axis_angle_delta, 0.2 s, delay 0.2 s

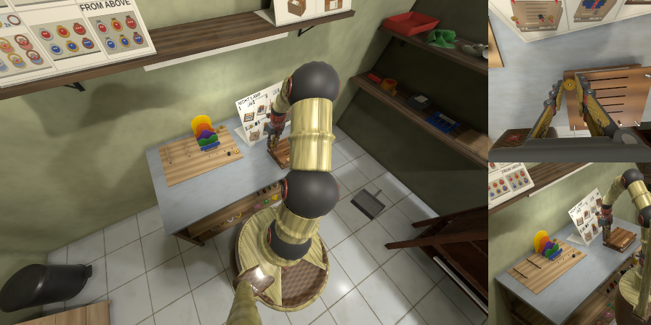R 506 -301 78, 0 0 -100, -5 -100 0, 24. Base. Camera 37 154 870, 46 -26 -85, -49 -87 0

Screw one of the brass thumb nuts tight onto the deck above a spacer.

position: 0.2 0.0 0.0; rotation: 0.01 -0.02 -1.00 19.3; gripper: 3.4
